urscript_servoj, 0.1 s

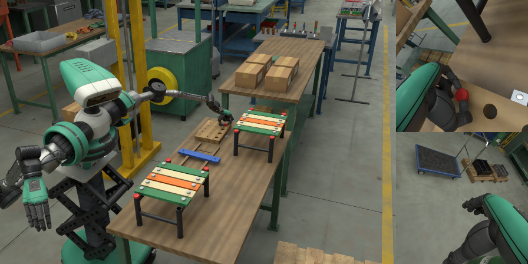R joints -31 62 91 119 64 -110 32, 287 -576 306, 0 1 -100, 70 -71 0, 96, tips 15 -12 123, 21 106 124, 4 106 125, -13 107 122, -28 104 102. L joints 83 81 -92 52 80 -40 33, 469 764 27, 0 0 -100, -62 -79 0, 11, tips 17 -30 106, 17 -66 107, 7 -44 66, -10 -41 59, -21 -41 53. Torso joints 199. Base. Camera 1175 -1304 1179, -35 80 -48, 92 39 -2
servoj([-0.5472, 1.0869, 1.5923, 2.0835, 1.1231, -1.9219, 0.5500]) # right
rq_move(0) # right
set_thumb([0.015, -0.012, 0.123]) # right
set_index([0.021, 0.106, 0.124]) # right
set_middle([0.004, 0.106, 0.125]) # right
set_ring([-0.013, 0.107, 0.122]) # right
set_little([-0.028, 0.104, 0.102]) # right
servoj([1.4506, 1.4106, -1.5991, 0.9007, 1.3968, -0.7006, 0.5708]) # left
rq_move(226) # left
set_thumb([0.017, -0.030, 0.106]) # left
set_index([0.017, -0.066, 0.107]) # left
set_middle([0.007, -0.044, 0.066]) # left
set_ring([-0.010, -0.041, 0.059]) # left
set_little([-0.021, -0.041, 0.053]) # left
set_torso([0.199])
set_base([0.000, 0.000, 0.0000])

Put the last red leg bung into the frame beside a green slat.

servoj([1.4714, 1.4248, -1.5822, 0.9180, 1.3795, -0.7326, 0.5665]) # left
rq_move(236) # left
set_thumb([0.017, -0.032, 0.105]) # left
set_index([0.018, -0.066, 0.107]) # left
set_middle([0.007, -0.044, 0.067]) # left
set_little([-0.021, -0.041, 0.054]) # left
set_base([0.000, 0.000, 0.0001])
